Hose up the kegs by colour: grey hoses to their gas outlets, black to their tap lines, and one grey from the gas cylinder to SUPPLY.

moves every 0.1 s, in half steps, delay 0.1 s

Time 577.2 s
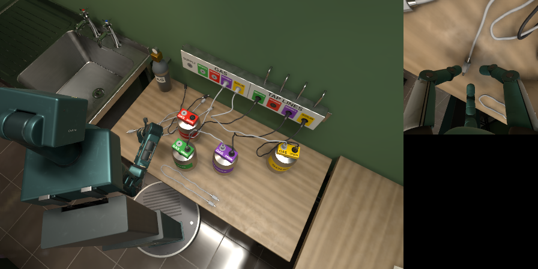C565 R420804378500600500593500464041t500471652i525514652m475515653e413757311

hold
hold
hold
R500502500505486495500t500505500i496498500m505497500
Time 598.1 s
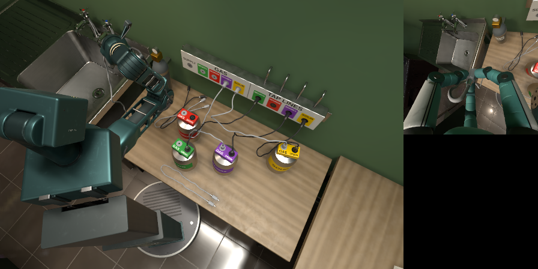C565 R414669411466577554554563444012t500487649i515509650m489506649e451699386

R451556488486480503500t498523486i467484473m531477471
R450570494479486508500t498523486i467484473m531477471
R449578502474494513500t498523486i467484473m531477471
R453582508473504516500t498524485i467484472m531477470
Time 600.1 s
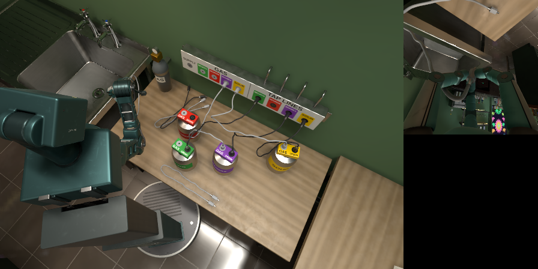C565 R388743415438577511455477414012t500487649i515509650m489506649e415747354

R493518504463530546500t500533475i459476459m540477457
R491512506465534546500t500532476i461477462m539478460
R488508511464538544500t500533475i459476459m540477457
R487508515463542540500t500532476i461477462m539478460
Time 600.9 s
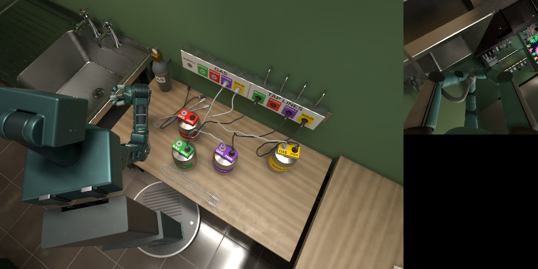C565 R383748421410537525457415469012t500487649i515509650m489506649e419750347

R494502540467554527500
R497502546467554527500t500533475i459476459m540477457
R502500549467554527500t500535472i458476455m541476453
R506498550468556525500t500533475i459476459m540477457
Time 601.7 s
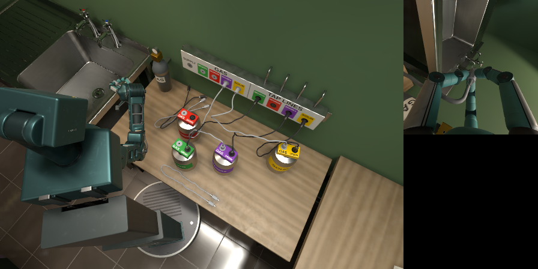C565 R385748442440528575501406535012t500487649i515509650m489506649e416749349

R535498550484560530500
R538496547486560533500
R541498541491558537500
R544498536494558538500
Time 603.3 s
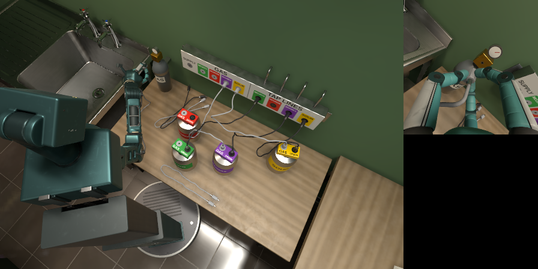C565 R417749464534534588594484470012t500487649i515509650m489506649e414750347

R511500514501504504500
R506500509
hold
hold
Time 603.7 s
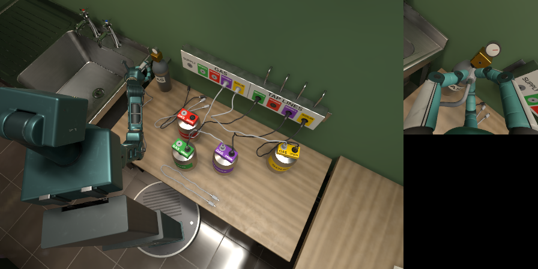C565 R419749466535535587594488467012t500487649i515509650m489506649e414749348

R500498500
hold
hold
hold
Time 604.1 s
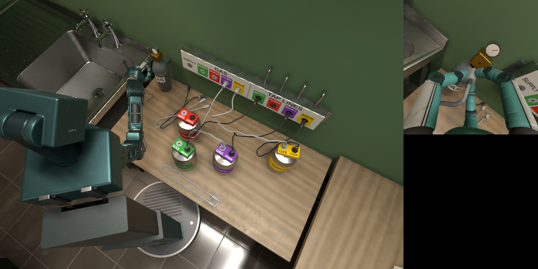C565 R419749467535535587594487468012t500487649i515509650m489506649e414749349

R503502505505504497500
R508502511513508491500
R511504514514510489500
R509502513514510491500
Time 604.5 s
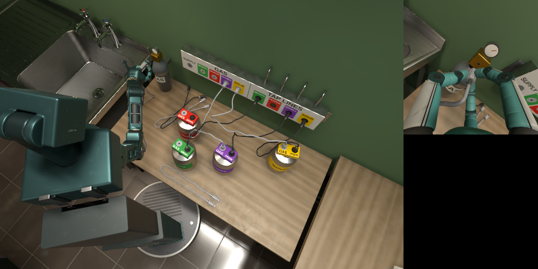C565 R420749468538530587592486464012t500487649i515509650m489506649e414749348

R507500513509506494500
R508500511
R508498511
R508500509
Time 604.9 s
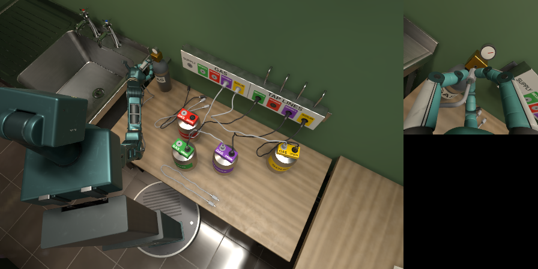C565 R422749470543523587590484459012t500487649i515509650m489506649e413749349

R506500509
R506500509
R506498509
R506498509t500528481i466480470m535480467
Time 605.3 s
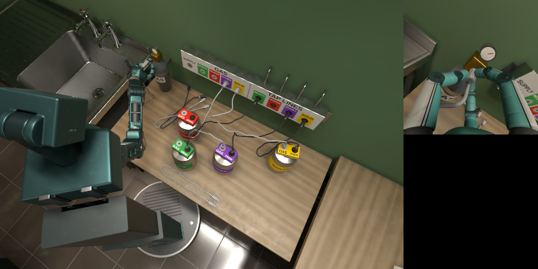C565 R423749472543523587590484460012t500487649i515509650m489506649e414748351

R506498507t500531477i462478464m538478461
Rt500534473i459476458m541476455
Rt500536471i458475455m542476452
hold
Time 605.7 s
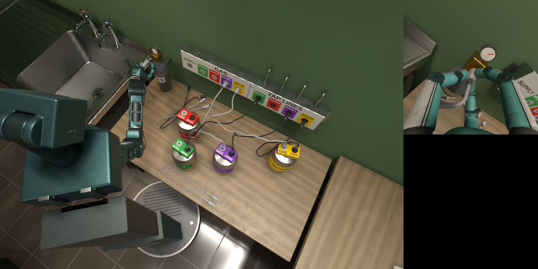C565 R424749473543523587590484460012t500487649i515509650m489506649e414748351

Rt500535472
R504498507
R508500511
R514500518
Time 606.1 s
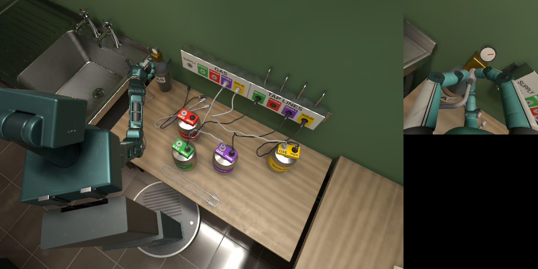C565 R424749473543523587590484460012t500487649i515508650m489506649e414748351

R519500521
R519500523
R522500526
R524500530
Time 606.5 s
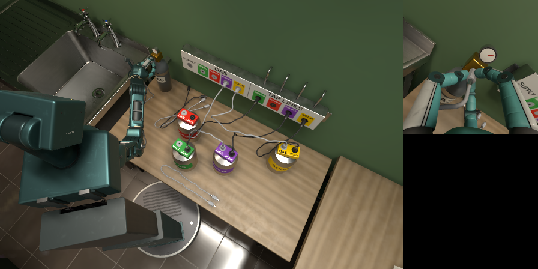C565 R425749474543523588590484460011t500487649i515508649m489506649e415747353

R525500532
R524500526
R524500526
hold
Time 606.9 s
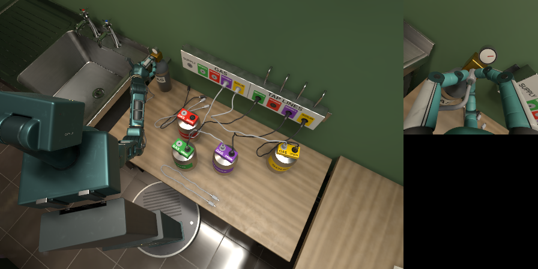C565 R425749475542523588590484460012t500487649i515508649m489506649e415747354

hold
R516500519
R508498511
R503498505
R498498500
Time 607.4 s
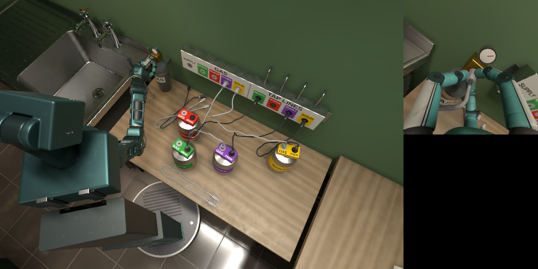C565 R425749475543522587590484460011t500487649i515508649m489506649e415747353

R498498498
R497498495
R495498495
hold
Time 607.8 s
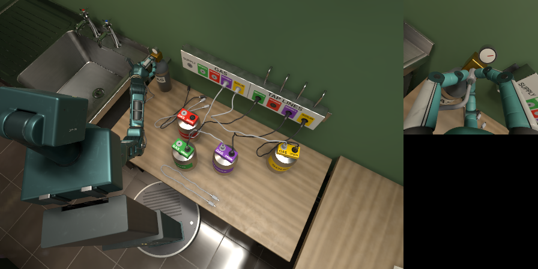C565 R425749475543522587590484459011t500487649i515509649m489506649e415748352

hold
R496498499t500520488i474485482m526485481
R498498500t500501500i499500500m501500500
R498498502t500499500i501500500m499500500
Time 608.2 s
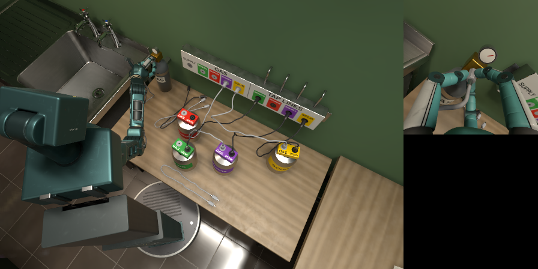C565 R425749475543523587590484459012t500487649i515509650m489506649e414747352

Rt500499499
R500500502t500499499i501500499m500500499
R500500498t500498500i502501500m500500499
R493498487t500492502i506503501m493504501
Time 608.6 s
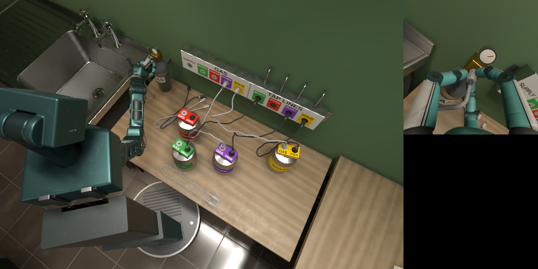C565 R425749475543523587590484459017t500485649i517510650m486508650e414747353

R487496476t500491503i507504502m490506502
R484492471t500492502i504502502m491505502
R483486467t500496501i502501501m496502501
R483472465t500498501
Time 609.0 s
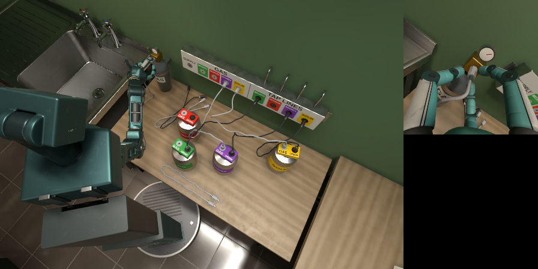C565 R423748471543523587590484460034t500476652i523513652m478513652e414749349

R482460461t500499501
R481446467
R482436473t500499500
R484422481
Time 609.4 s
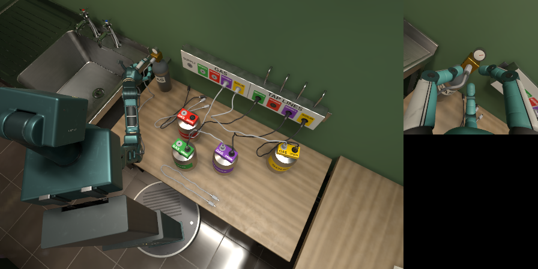C565 R419739463543523587590484460037t500473653i523513652m477514652e412750346

R485418487
R486430491
R491448494
R495472497
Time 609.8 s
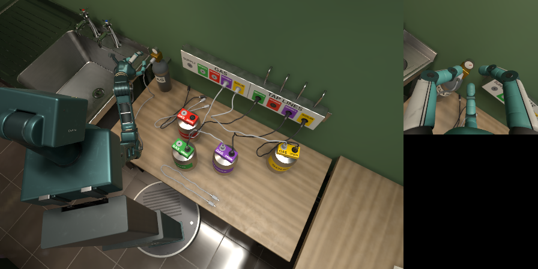C565 R416724460543523587590484460037t500473652i523513652m477513652e411748351

R498490498
hold
hold
R504518489493500497500t500503500i499499500m501499500
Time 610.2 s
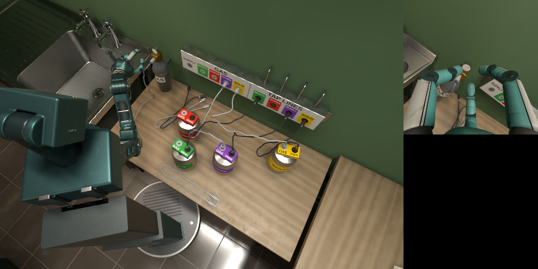C565 R415721460543523587590484459037t500473652i523513652m477513652e411748352

R507542476485498495500t500505500i497498500m503498500
R512568459474496491500t500505500
R513586446467496488500t500505500i497498500m503498500
R518600439461494488500t500505500i497498500m503498500
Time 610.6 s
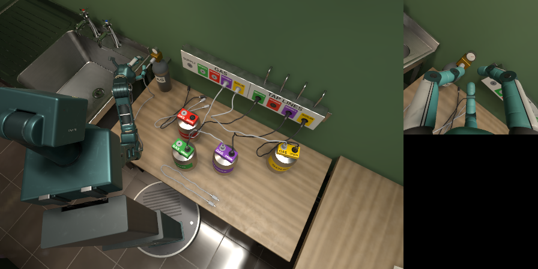C565 R417732454543532585590475464030t500478652i521512652m479512652e411749348

R518604437459494488500t500505500i497498500m503498500
R517606435457494488500t500505500i497498500m503498500
R517606435457494488500t500505500i496498500m503498500
R517606435457494488500t500505500m503498500
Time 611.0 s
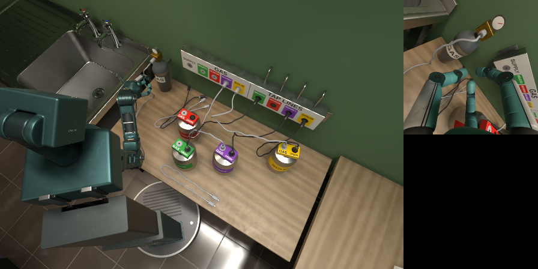C565 R421754440543551574588459477020t500484652i517510652m483510652e413753339

R517606435457492488500t500505500i496498500m503498500
R519606433455492489500t500505500i496498500m504498500
R519606433455492489500t500505500i496498500
R517604435457492490500t500505500i496498500m504498500
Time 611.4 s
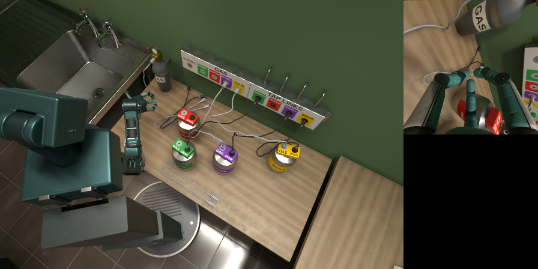C565 R424776426544568558585447497010t500490653i513507652m487508652e414755332

R516600438457492490500t500504500i496498500m504498500
R516592440460492492500t500503500i496498500m504498500
R513582446464492493500i496498500m504498500
R512564457473494495500i495497500m504498500
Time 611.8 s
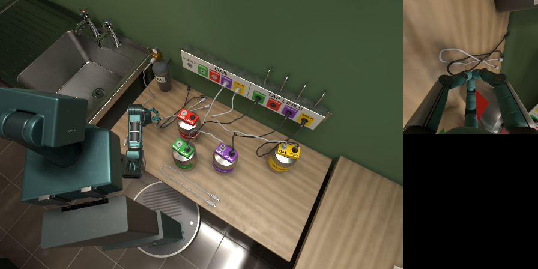C565 R428797413546579540581444518002t500494653i509505653m490506653e414755329

R508548470479496496500i495497499m505497499
R504530481487498499500i497498499m502499499
R502516491494498499500t500506497i494496496m506497497
R501506496
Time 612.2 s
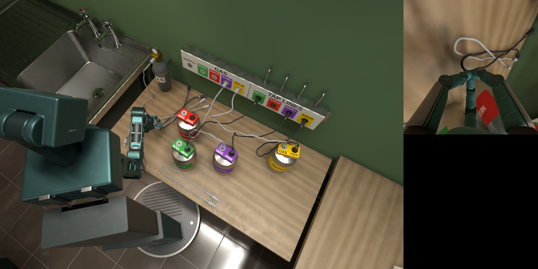C565 R429806407547583530579445528000t500494654i508505654m492505653e414755329

R502502498498500500500
R500500500t500505497
hold
hold
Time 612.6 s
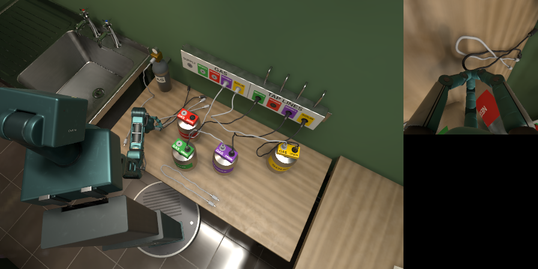C565 R430806406547583530579445529000t500494653i508504653m492505653e414755329

hold
R512502518i495497497
R525506534t500504498
R531508543
R528514539m504497497
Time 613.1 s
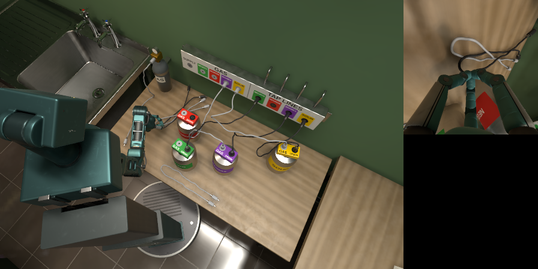C565 R432807410547583530579445529000t500494653i508504653m492504653e415755332

R518528527
R508540511
R496540491
R487530476i496497497
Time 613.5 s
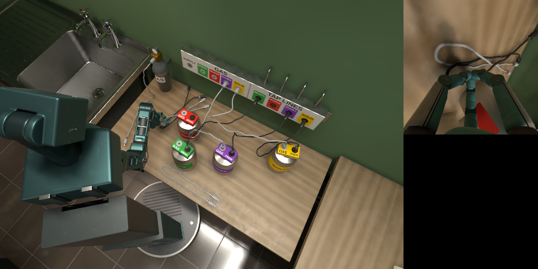C565 R436812415547583529579445529000t500494653i508504653m492505652e416753338

R474520462t500513493i486492491m513492492
R464510454t500529479i467481470m532481471
R453504448t500541463i456475445m543475446
R446500446t500542460i456474440m544475442
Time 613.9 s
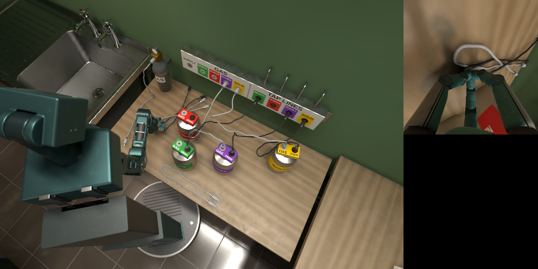C565 R431817409547583530579445529000t500495653i506504652m494504652e415755331

R440500447t500542460i456474441m543475443
R437500450i456475442m543475444
R435500452t500542461
R435500452
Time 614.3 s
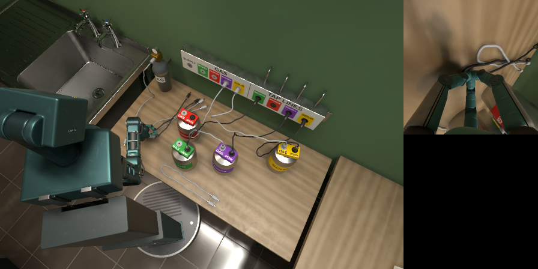C565 R420817398547583530578445529000t500495652i505503651m495503651e413756320

R435500452
R435502452
R439502453
R447498460
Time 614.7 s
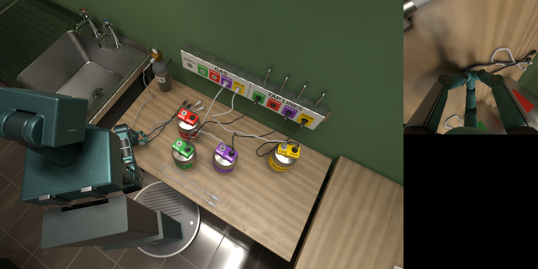C565 R405817387548583530578445528000t500495652i505503651m495503651e414757312

R471488479
R494476501i456475443m543475445
R508458511t500531474i465480462m534480463
R509442513t500506492i489493489m511494490
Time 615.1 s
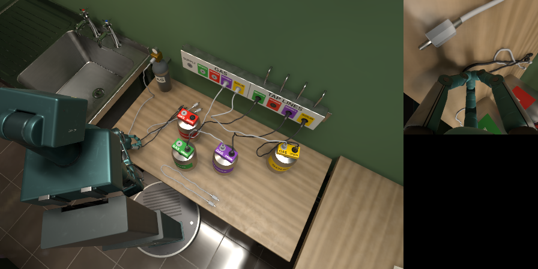C565 R399814383547583530578445529000t500495652i505503651m495503651e415757311

R508440511t500485500i511506501m489506501
R506448507t500484501i514508502m486508502
R503468504
Rm493504502
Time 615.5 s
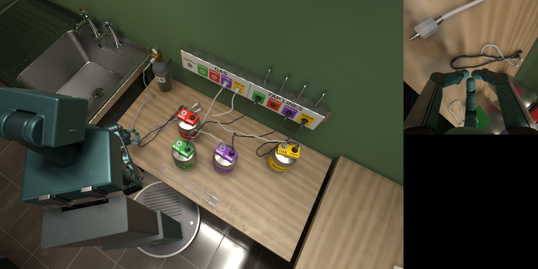C565 R401803385547583530579445529013t500484651i512507651m488507651e414757313

Ri502501500
hold
R503500504t500497500i502501500m498501500
R516502517502506502500t500493500i506504500m494504500
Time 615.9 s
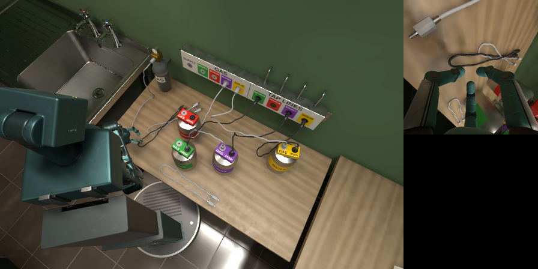C565 R401802385547583530579445529027t500478652i519511652m481511653e414757314

R534504536503512505500t500493500
R557506558506520511500
R575506574509524513500
R587508584510528516500
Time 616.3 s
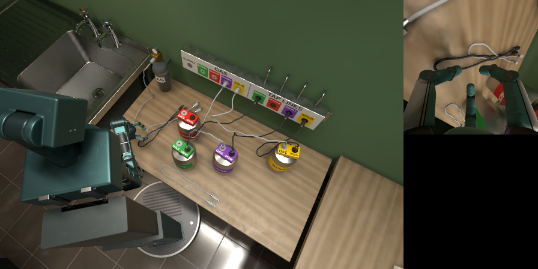C565 R409802394546585527584449519041t500471652i525514653m475514653e413757317

R592508589510528516500
R594508591512528518500
R594506589514528518500
R593506587514528520500
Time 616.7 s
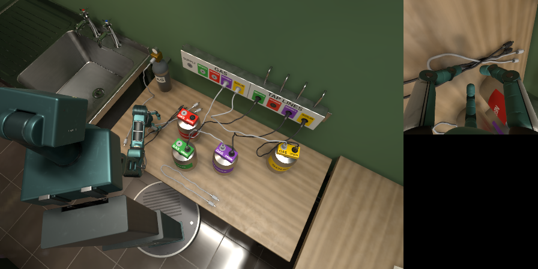C565 R428804412540588525591459498042t500471652i525514653m475515653e415755330

R591506583514526518500
R586504578514524518500
R575504568511520516500
R560502553511516512500
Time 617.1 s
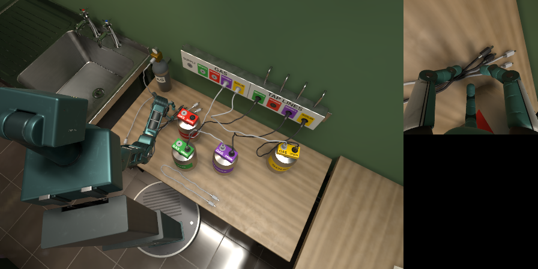C565 R446806429533591526593473477042t500471652i525514653m475515653e423750345

R543502540508512509500
R526500525505508505500
R513500514
hold
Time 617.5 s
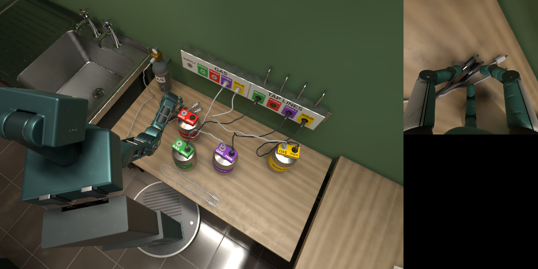C565 R454806437530591528593479469042t500471652i525514653m475515653e429745354

hold
R500498500
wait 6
R496512511
R495522524
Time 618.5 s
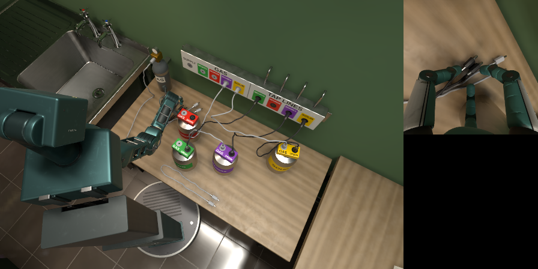C565 R454806437530591528593479469042t500471652i525514653m475515653e430745354

R494526530500498500500
R495524526
R497526515
R499528504
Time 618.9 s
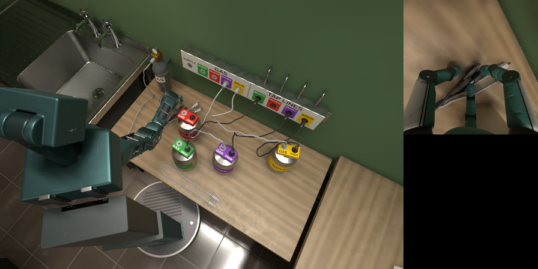C565 R453811442530591528593479470042t500471652i525514653m475515653e431741360

R500524500
R502518498
R507510493
R516506487
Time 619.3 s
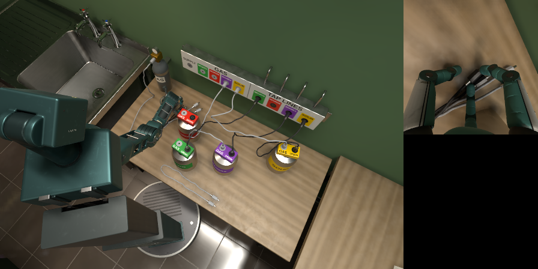C565 R453815443530591528593479470041t500471652i525514653m475514652e431740362

R523504481
R524500479m498501501
R517486484m497502501
R505470493t500503500i497498500m500500501
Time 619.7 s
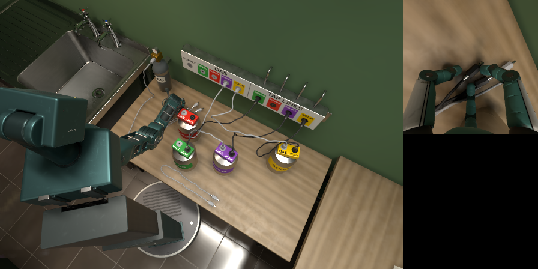C565 R457816439530591528593479470040t500471652i525514653m477513652e432741359

R493464493t500505500i495497500m504498500
R484466491
R479472486t500505500i496498500m505497500
R481474488t500505499i494496498m506497498
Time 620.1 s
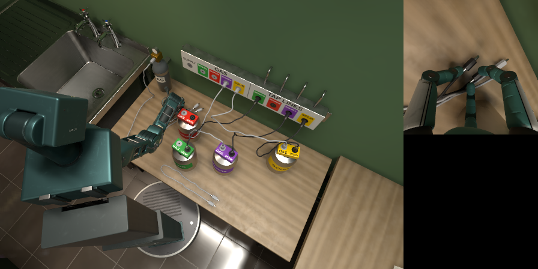C565 R456810438529591528593479470033t500475652i521512653m478512652e431744356

R488486492t500518492i478487487m522487488
R496494499t500503499i495497498m505497498
Rt500496502i506504503m494503503
hold
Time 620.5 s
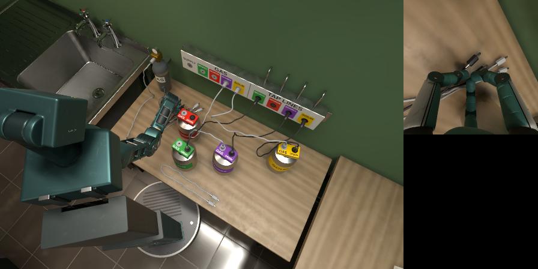C565 R454806436529591528593479470003t500487648i507504646m492504647e429746353

Rt500496502
hold
hold
R506512511500496500500
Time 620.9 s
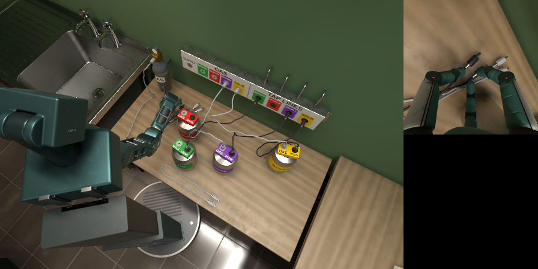C565 R454806436529591528593479470025t500479652i518510652m482510652e429746353

R511524522500494500500
R513530526500494500500
R511528522
R507528515500498500500
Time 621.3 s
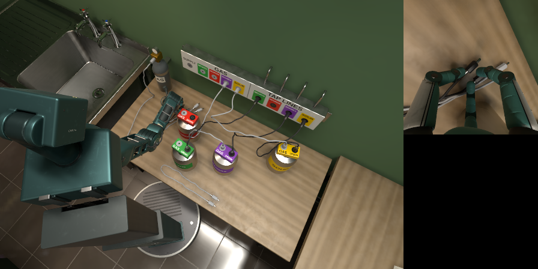C565 R456811440529591529594479473026t500479652i518510652m482511652e431743358

R501528506
R500528500
R500524500
R502518500
